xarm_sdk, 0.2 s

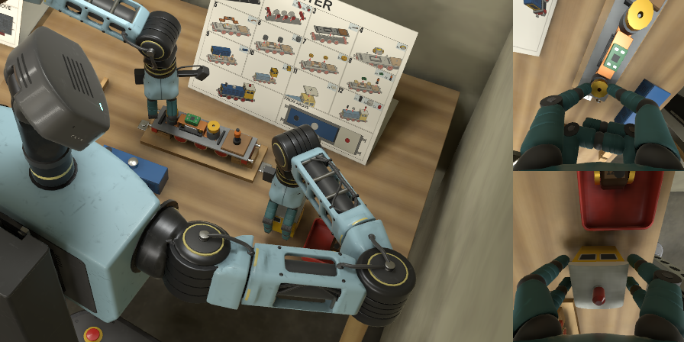R 381 -237 39, 0 0 -100, -99 -16 0, 78, tips 18 -47 131, 19 47 131, -19 47 131, -19 -47 131. L 421 76 91, 0 0 -100, -81 -58 0, 18, tips 18 18 131, 19 -16 132, -19 19 81, -19 -12 104. Base. Camera -388 -540 1459, 48 24 -84, 52 -85 6
right.set_servo_cartesian([381.5, -237.5, 39.4, -179.8, -0.2, -80.7])
right.set_gripper_position(596)
right.move_thumb(18.1, -47.3, 131.1)
right.move_index(18.6, 47.2, 131.2)
right.move_middle(-18.6, 46.8, 130.8)
right.move_ring(-18.6, -46.8, 131.0)
left.set_servo_cartesian([421.4, 76.3, 90.9, -179.8, 0.2, -54.4])
left.set_gripper_position(137)
left.move_thumb(18.1, 18.1, 131.2)
left.move_index(18.6, -16.1, 132.2)
left.move_middle(-18.6, 19.3, 80.9)
left.move_ring(-18.6, -11.6, 104.3)
base.move(0.0, 0.0, 0.0)

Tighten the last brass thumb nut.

right.set_servo_cartesian([381.5, -237.6, 39.3, -179.8, -0.2, -80.7])
right.set_gripper_position(599)
right.move_thumb(18.2, -47.5, 131.0)
right.move_index(18.6, 47.5, 131.1)
right.move_middle(-18.6, 47.2, 130.7)
right.move_ring(-18.6, -46.3, 130.8)
left.set_servo_cartesian([432.0, 79.7, 91.3, -179.9, 0.2, -91.4])
left.set_gripper_position(23)
left.move_thumb(18.2, 8.3, 127.9)
left.move_index(18.6, 1.1, 125.5)
left.move_middle(-18.6, 20.9, 85.2)
left.move_ring(-18.6, -20.5, 91.2)
base.move(0.2, 0.0, 0.0)
